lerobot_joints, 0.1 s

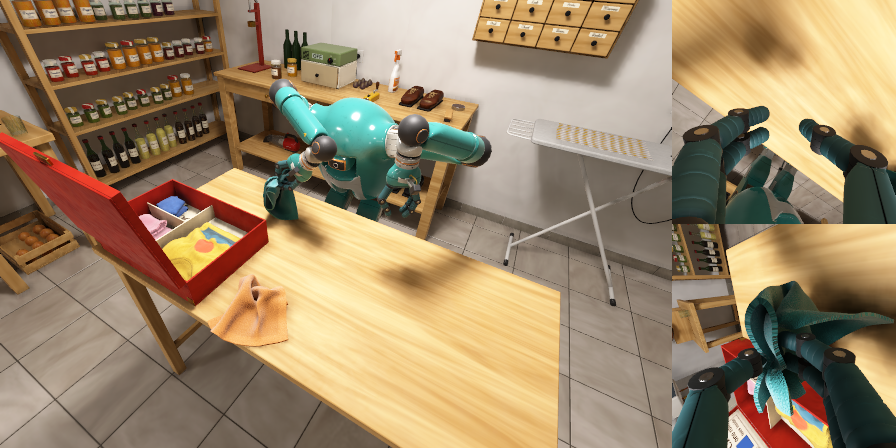R joints 158 16 -115 65 121 -113 -27, 497 -28 149, 0 -70 -71, 1 71 -70, 4, tips 0 -19 146, 12 2 147, -12 3 145. L joints 132 93 -73 92 -71 111 -17, 492 376 194, 0 0 -100, 65 -76 0, 28, tips 0 23 145, 12 -22 147, -12 -22 147. Torso joints 326. Base. Camera 1203 565 714, -69 -36 -63, -50 86 5
{"right_j1.pos": 157.5, "right_j2.pos": 16.4, "right_j3.pos": -115.5, "right_j4.pos": 65.5, "right_j5.pos": 121.1, "right_j6.pos": -113.2, "right_j7.pos": -27.3, "right_grip.pos": 3, "right_thumb_x.pos": 0.0, "right_thumb_y.pos": -18.8, "right_thumb_z.pos": 146.1, "right_index_x.pos": 11.5, "right_index_y.pos": 1.9, "right_index_z.pos": 146.8, "right_middle_x.pos": -11.5, "right_middle_y.pos": 2.7, "right_middle_z.pos": 145.4, "left_j1.pos": 132.1, "left_j2.pos": 93.0, "left_j3.pos": -73.3, "left_j4.pos": 92.4, "left_j5.pos": -71.1, "left_j6.pos": 110.8, "left_j7.pos": -16.8, "left_grip.pos": 22, "left_thumb_x.pos": 0.0, "left_thumb_y.pos": 23.2, "left_thumb_z.pos": 145.3, "left_index_x.pos": 11.5, "left_index_y.pos": -21.9, "left_index_z.pos": 146.9, "left_middle_x.pos": -11.5, "left_middle_y.pos": -21.9, "left_middle_z.pos": 146.7, "t1.pos": 326.4, "forward.pos": 0.0, "left.pos": 0.0, "turn_left.pos": 0.0}

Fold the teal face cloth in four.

{"right_j1.pos": 157.2, "right_j2.pos": 16.9, "right_j3.pos": -115.3, "right_j4.pos": 67.9, "right_j5.pos": 121.2, "right_j6.pos": -112.1, "right_j7.pos": -25.4, "right_grip.pos": 0, "right_thumb_x.pos": 0.0, "right_thumb_y.pos": -1.6, "right_thumb_z.pos": 138.7, "right_index_x.pos": 11.5, "right_index_y.pos": -11.2, "right_index_z.pos": 140.2, "right_middle_x.pos": -11.5, "right_middle_y.pos": -7.0, "right_middle_z.pos": 140.7, "left_j1.pos": 132.1, "left_j2.pos": 93.0, "left_j3.pos": -73.3, "left_j4.pos": 92.5, "left_j5.pos": -71.1, "left_j6.pos": 110.8, "left_j7.pos": -16.8, "left_grip.pos": 22, "left_thumb_x.pos": 0.0, "left_thumb_y.pos": 23.3, "left_thumb_z.pos": 145.3, "left_index_x.pos": 11.5, "left_index_y.pos": -22.0, "left_index_z.pos": 146.8, "left_middle_x.pos": -11.5, "left_middle_y.pos": -22.0, "left_middle_z.pos": 146.7, "t1.pos": 326.4, "forward.pos": 0.2, "left.pos": 0.2, "turn_left.pos": 0.0}
